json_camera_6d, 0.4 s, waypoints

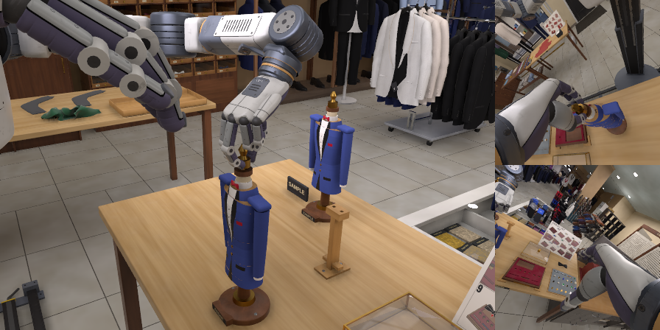R -105 -12 254, 31 82 49, 88 -44 16, 96, tips 15 -12 123, 21 106 124, 4 106 125, -13 107 122, -28 104 102. L -5 -13 737, 0 92 39, 72 -27 64, 17, tips 16 -31 124, 24 -63 125, 7 -62 125, -10 -43 56, -22 -42 51. Camera 1458, 0 -92 -40
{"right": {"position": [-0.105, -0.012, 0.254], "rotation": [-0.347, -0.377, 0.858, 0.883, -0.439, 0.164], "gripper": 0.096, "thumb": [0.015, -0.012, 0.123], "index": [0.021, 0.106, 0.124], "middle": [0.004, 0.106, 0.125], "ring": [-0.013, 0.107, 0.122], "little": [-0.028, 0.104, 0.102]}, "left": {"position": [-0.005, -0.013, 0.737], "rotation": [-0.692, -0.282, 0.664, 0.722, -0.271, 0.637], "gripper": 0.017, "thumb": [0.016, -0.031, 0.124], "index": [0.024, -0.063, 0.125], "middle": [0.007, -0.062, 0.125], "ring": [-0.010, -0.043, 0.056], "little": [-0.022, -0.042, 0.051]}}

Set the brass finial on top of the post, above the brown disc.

{"right": {"position": [-0.105, -0.012, 0.254], "rotation": [-0.347, -0.378, 0.858, 0.883, -0.439, 0.164], "gripper": 0.096, "thumb": [0.015, -0.012, 0.123], "index": [0.021, 0.106, 0.124], "middle": [0.004, 0.106, 0.125], "ring": [-0.013, 0.107, 0.122], "little": [-0.028, 0.104, 0.102]}, "left": {"position": [-0.006, -0.013, 0.736], "rotation": [-0.900, -0.174, 0.400, 0.436, -0.367, 0.822], "gripper": 0.029, "thumb": [0.016, -0.026, 0.124], "index": [0.024, -0.070, 0.125], "middle": [0.007, -0.068, 0.125], "ring": [-0.010, -0.042, 0.059], "little": [-0.022, -0.041, 0.053]}}
